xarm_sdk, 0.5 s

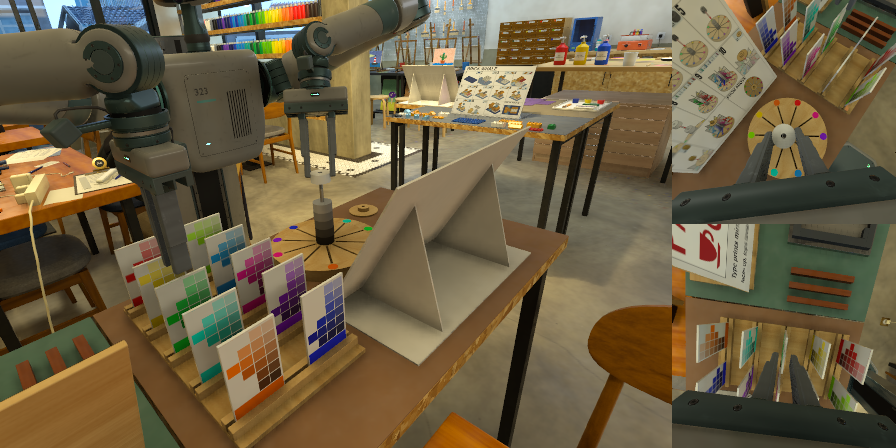R 592 -379 168, -1 0 -100, -100 1 1, 21. L 516 -25 189, 26 -26 -93, -71 -70 0, 40. Base. Camera 1090 -546 431, -65 63 -43, 71 70 -6
right.set_servo_cartesian([591.6, -379.3, 168.0, 179.7, -0.1, -90.7])
right.set_gripper_position(139)
left.set_servo_cartesian([516.5, -25.4, 188.7, 180.0, -21.7, -45.6])
left.set_gripper_position(265)
base.move(0.0, 0.0, 0.0)

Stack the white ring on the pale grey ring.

left.set_servo_cartesian([516.6, -25.2, 175.4, 180.0, -21.7, -45.6])
left.set_gripper_position(198)
base.move(0.0, -0.1, 0.0)
